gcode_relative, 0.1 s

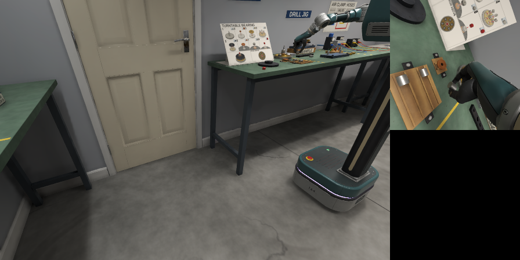R 536 -50 921, 13 -23 -97, 86 51 -1, 6, tips 15 31 124, 15 60 125, 7 45 63, -10 43 56, -22 42 51. Base. Camera -437 1315 1100, 78 -38 -50, -45 -89 -2

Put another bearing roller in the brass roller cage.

G91 G1 X10.8 Y-2.6 Z-0.5 A0.0 B0.0 C3.9 S0.0
